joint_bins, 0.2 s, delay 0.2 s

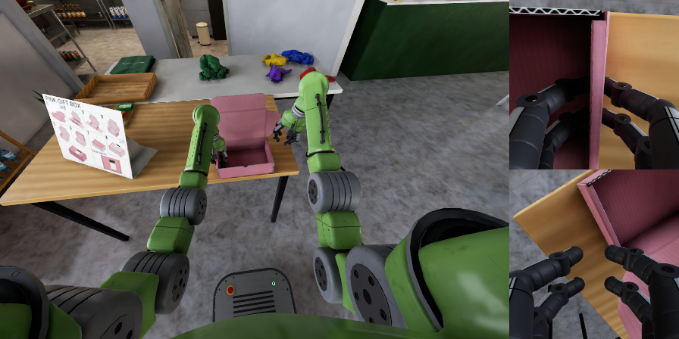R joints 5 13 85 17 59 -131 -18, 623 -197 960, 20 18 -96, 41 87 25, 20, tips 18 -18 146, 18 19 147, -18 18 147, -18 -18 147. L joints -11 25 45 38 48 -133 -29, 634 96 847, 7 0 -100, -3 100 0, 3, tips 18 11 146, 18 -8 146, -18 -9 146, -18 11 146. Torso joints 623. Base. Camera 108 -9 1461, 59 -7 -81, -12 -99 0

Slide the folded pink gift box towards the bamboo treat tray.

134 121 134 132 129 135 135 41 128 128 128 128 128 128 128 128 128 128 128 128 126 142 116 121 123 137 123 0 128 128 128 128 128 128 128 128 128 128 128 128 128 128 128 128
